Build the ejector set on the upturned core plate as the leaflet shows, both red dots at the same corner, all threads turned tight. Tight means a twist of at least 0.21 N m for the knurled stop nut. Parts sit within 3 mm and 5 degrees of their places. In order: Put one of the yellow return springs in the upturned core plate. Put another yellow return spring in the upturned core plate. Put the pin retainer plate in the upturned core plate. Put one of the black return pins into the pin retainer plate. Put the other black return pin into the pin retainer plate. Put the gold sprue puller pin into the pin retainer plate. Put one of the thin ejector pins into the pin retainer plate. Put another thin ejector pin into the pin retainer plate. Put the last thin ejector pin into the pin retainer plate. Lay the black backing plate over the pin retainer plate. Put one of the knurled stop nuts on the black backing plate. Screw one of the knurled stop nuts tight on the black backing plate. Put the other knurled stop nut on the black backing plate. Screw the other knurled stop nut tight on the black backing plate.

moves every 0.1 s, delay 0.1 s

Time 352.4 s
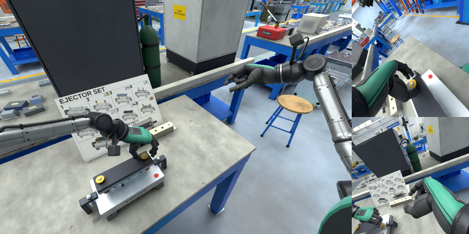C540 R547565373417555486484500599016t515525624i515568625m506544574r490540566l478539560e594580281 L471622342501600499410501457031t515477625i524431625m507431625r490460566l478461560e398544274 E485539

Lt500501500i500504500m500504500
Li500504500m500504500
Li500504500m500504500
Li500504500m500504500
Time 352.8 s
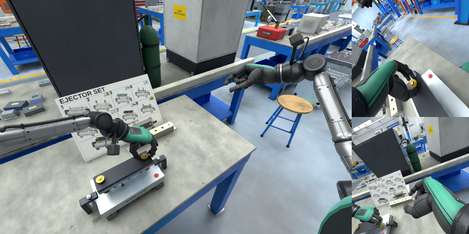C540 R547565373417555486484500599016t515525624i515568625m506544574r490540566l478539560e594580281 L471622342501600499409501458028t515478625i524435625m507435625r490460566l478461560e398544274 E485539

Li500504500m500504500
Li500505500m500504500
Li500505500m500505500
Li499500500m500505500
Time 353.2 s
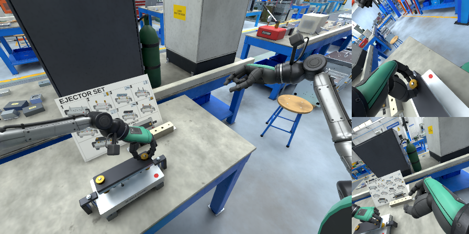C540 R547565373417555486484500599016t515525624i515568625m506544574r490540566l478539560e594580281 L471622342501600499409501458023t515478625i524439626m507440625r490460566l478461560e398544274 E485539

L499500500500501500500t500493499i499503499m500502499
Lt501481496i498508497m499506497r500500497l501499498e500497500
Lt502475493i498512496m499509495
Lt501478494r500500497l501499497
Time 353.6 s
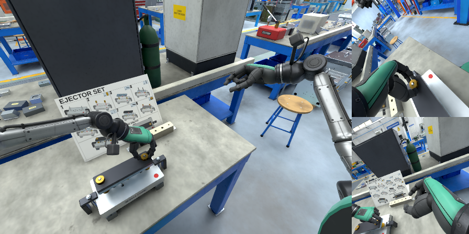C540 R547565373417555486484500599016t515525624i515568625m506544574r490540566l478539560e594580281 L470622342501600499409501459020t516475624i524440626m506441625r490460565l479461558e398544274 E485539

L500499500500501500500t501478494i498514496m499511495r500500497
L500499500500508500500r500500497l500500498
L501500499500515500500r500500497l500500498
L501499498500518500500
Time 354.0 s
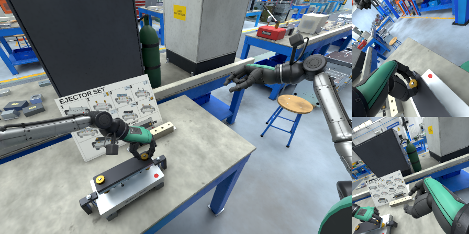C540 R547565373417555486484500599016t515525624i515568625m506544574r490540566l478539560e594580281 L470622342501600499406501466019t516475624i525440626m505442625r490460561l479460555e399546274 E485539

L500499498501519500500t500474492i497514494m500510495r500499497l500499498
L500499497500519500500t499471490i496516493m500512494l500499498
L501499497500519500500t497469488i496518492r500499497l500499498
L501499496500519500500i496520492m500512494l500499498e513503508
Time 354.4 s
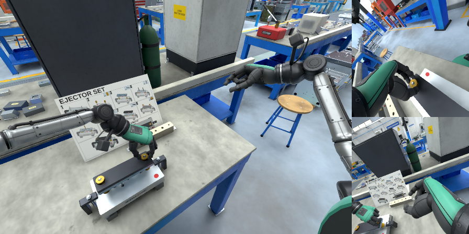C540 R547565373417555486484500599016t515525624i515568625m506544574r490540566l478539560e594580280 L470622342501600500400501492018t520474624i524439626m505443625r490459558l478459553e403550276 E485539

L501499495500519500500t496470489r500499499e514501509
L501499494500520500500m501511494r499499499
L500499494499520500500
L500498493499520500500
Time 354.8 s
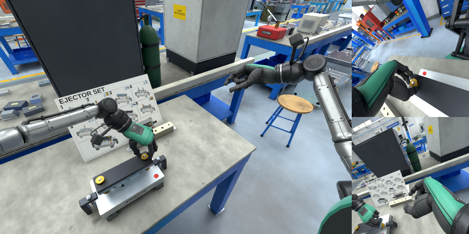C540 R547565373417555486484500599016t515525624i515568625m506544574r490540566l478539560e594580280 L471622342502600501402501520017t519474624i524438626m505445624r490458556l478458551e410551279 E485539

L499498492499520500500t494471489i497523491m501508495r500499499
L498498491499520501500t503471489i497519493m500509495
L498498490500518501500t506469488i496522492m500511494
L496498490500512501500
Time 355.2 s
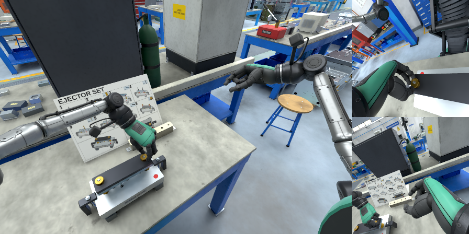C540 R547566373417554486484500599016t515525624i515568625m506544574r490540566l478539560e594580279 L471622341502600500411502546009t508468622i524439626m506449623r490457556l478458551e418552282 E485539

hold
Lt510482493i496519493m498507496
Lm497510495
Lt511484494m497510495
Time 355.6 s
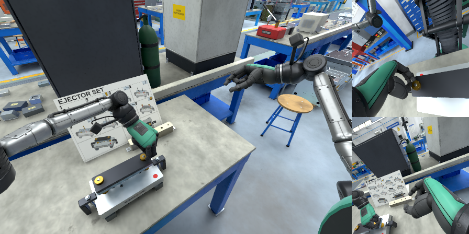C540 R546565373417554486484500599016t515525624i515568625m506544574r490540566l478539560e593580280 L472621341502600501415502553000t506457619i524446625m508450623r490457556l478458551e418552283 E485539

L491501498499498502500t510493499i498507497m498504497r500501502l500501501
L491501500499497502500t507511504i500491500m498488501r500501504l501501502
L491501500499496501500t506525505i500481500m499478501r500502508l501502507
L492501500499496501500t507529505m500484500r500501505
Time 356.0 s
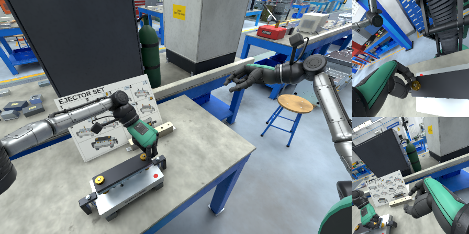C540 R546565373417554486484500599016t515525624i515568625m506544574r490540566l478539560e594580281 L472621341502600500414502551000t505456619i524441625m507442625r490458559l478459553e419552284 E485539

L493502499500497501500t509532505i499485500m500487500
L496504499500498501500t512525502i499493499r500500502l500500502
Lt506507501i499497500
Lt501496500r500500502
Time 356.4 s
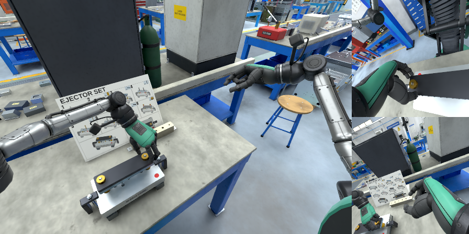C540 R547565373417555486484500599016t515525624i515568625m506544574r490540566l478539560e595580281 L471622341501600500412501548051t516490624i524424625m507425625r490459564l478460559e419552284 E485539

Lt498493500r500500502
L500499500t498494500
L499492500t499497500e497493501
L498478500e492486500
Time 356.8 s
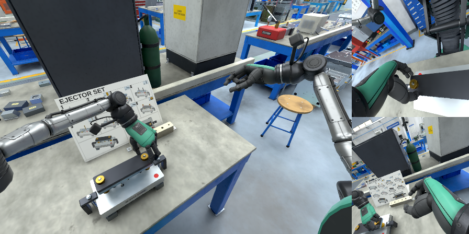C540 R547565373417555486484500599016t515525624i515568625m506544574r490540566l478539560e594581281 L471621341501600500412501548044t515483624i523423626m507424625r490459566l478460559e418551284 E485539

L492473499497494500500e486486497
L481476498493484501500
L472485498490477501500
L468491498489475501500
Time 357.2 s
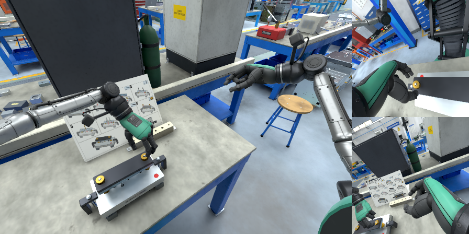C540 R547565373417555486484500599016t515525624i515568625m506544574r490540566l478539560e594580281 L465611341500600493406503534044t515483624i523424626m507424625r490459566l478460559e409547281 E485539

L467495498489474501500
L467496497489474501500e474496483
L467496497489474500500e475495482
L466495498489474499500e477497482
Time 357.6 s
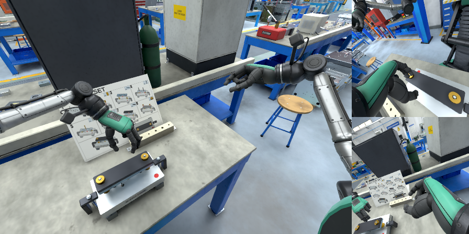C540 R547565373417555486484500599016t515525624i515568625m506544574r490540566l478539560e594580281 L451609339505597478400504494044t515483624i523424626m507424625r490459566l478460559e398545274 E485539

L465495497489474497500e477498480
L465496497490473496500
L465496496490474495500
L466496496490474494500
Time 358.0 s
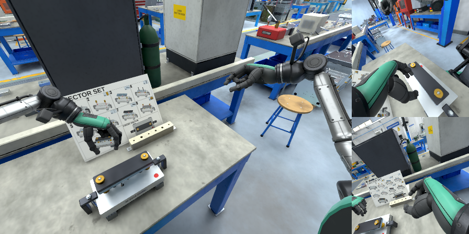C540 R547565373417555486484500599016t515525624i515568625m506544574r490540566l478539560e594580281 L437607338521592468411504455044t515483624i523424626m507424625r490459566l478460559e388545264 E485539

L466496496491474494500
L465496496492474493500
L465496495492474492500e483498473
L465496495493474491500e484497471
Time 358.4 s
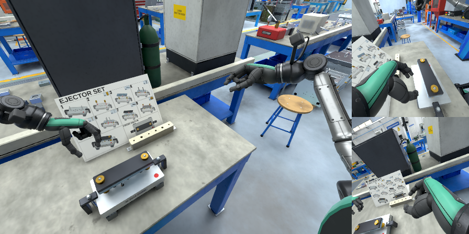C540 R547565373417555486484500599016t515525624i515568625m506544574r490540566l478539560e594580281 L422605336543585468436504424044t515483624i523424626m507424625r490459566l478460559e380545253 E485539

L465496495494474491500e485498470
L466497494495474490500e487504467
L466497493497474489500e488504465
L466497493498474489500e490504465
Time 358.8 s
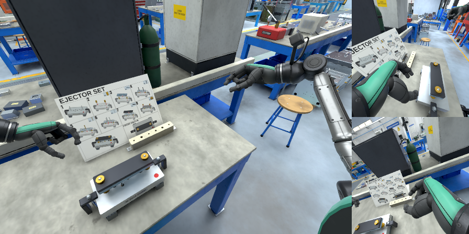C540 R547565373417555486484500599016t515525624i515568625m506544574r490540566l478539560e594580281 L408603335565574483471503404044t515483624i523424626m507424625r490459566l478460559e374546239 E485539

L467497493498474489500e493508464
L467496493499474489500e495507464
L467497493500474489500e497505465
L468497493499474489500e498502468
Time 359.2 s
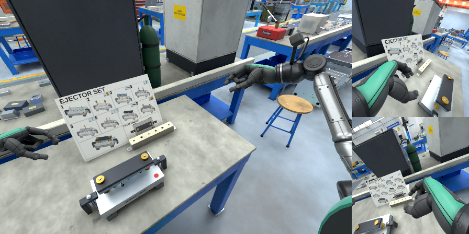C540 R547565373417555486484500599016t515525624i515568625m506544574r490540566l478539560e594580281 L393601333577562510510503401044t515483624i523424626m507424625r490459566l478460559e372548224 E485539

L475497495499480491500e499499477
L488499498500490495500
hold
hold
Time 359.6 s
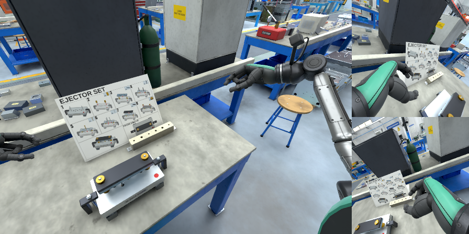C540 R547565373417555486484500599016t515525624i515568625m506544574r490540566l478539560e594580281 L385600332579554528534500406044t515483624i523424626m507424625r490459566l478460559e371548218 E485539

hold
hold
L500499499
hold
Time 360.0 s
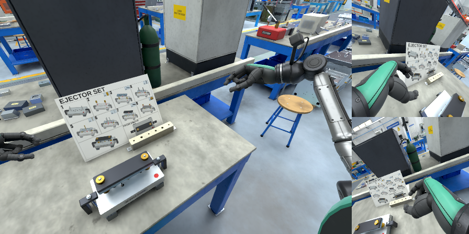C540 R547565373417555486484500599016t515525624i515568625m506544574r490540566l478539560e594580281 L385600332579554528534500406044t515483624i523424626m507424625r490459566l478460559e371548218 E485539

hold
hold
hold
L500500500
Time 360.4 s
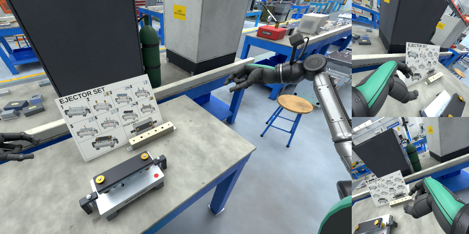C540 R547565373417555486484500599016t515525624i515568625m506544574r490540566l478539560e594580281 L385600332579554528534500406044t515483624i523424626m507424625r490459566l478460559e371548218 E485539

hold
hold
hold
hold
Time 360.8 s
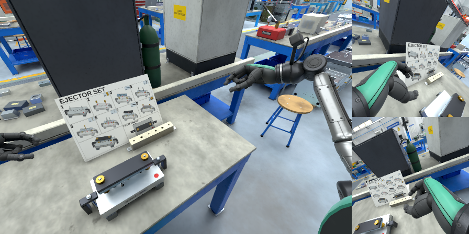C540 R547565373417555486484500599016t515525624i515568625m506544574r490540566l478539560e594580281 L385600332579554528534500406044t515483624i523424626m507424625r490459566l478460559e371548218 E485539

done
